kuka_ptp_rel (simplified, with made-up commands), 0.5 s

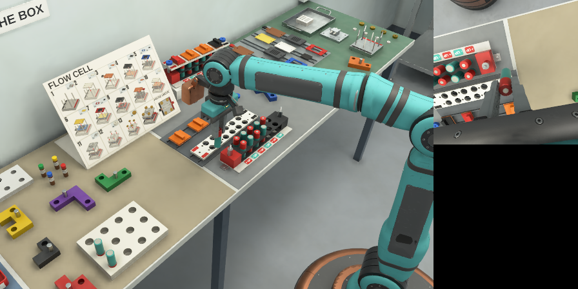R joints -32 0 97 0 83 15, 564 322 166, 0 1 -100, -30 95 1, 20. Camera -273 859 1030, 62 -39 -68, -51 -86 3

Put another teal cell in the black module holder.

PTP_REL {A1 12.08, A2 -2.86, A3 3.03, A4 0.05, A5 -0.16, A6 -12.09}
GRIP(11.8)
